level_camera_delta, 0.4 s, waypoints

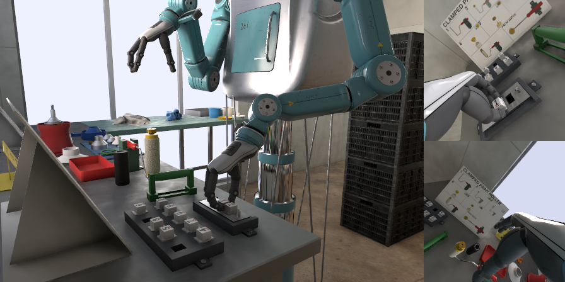R -166 -39 914, 0 100 0, -84 0 -55, 96, tips 15 -12 123, 21 106 124, 4 106 125. L 25 262 651, 0 100 0, 80 0 60, 26, tips 14 -27 125, 21 -67 126, 3 -68 125. Base. Camera 303, 0 19 98, 100 0 0

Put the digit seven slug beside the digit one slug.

L500489500500500500501t500501500i500499500m501500500 B500500500
